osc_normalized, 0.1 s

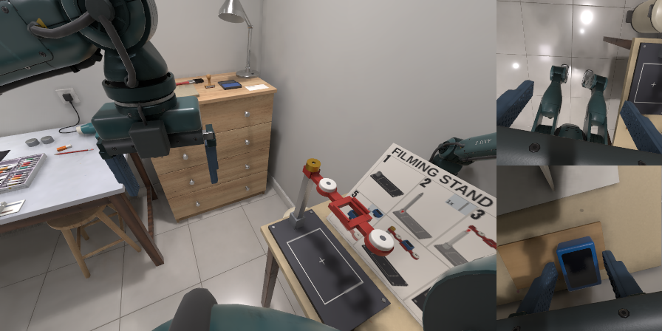R 407 -640 833, 7 4 -100, 98 18 8, 58. L 349 45 1126, 0 0 -100, 0 -100 0, 110. Base. Camera 112 -19 1337, 75 -17 -64, -22 -97 0

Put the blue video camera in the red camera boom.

[0.004, 0.000, 0.005, 0.000, 0.000, 0.000, 0.68, 0.000, 0.000, 0.000, 0.000, 0.000, 0.000, -1.00, 0.000, 0.000, 0.000]
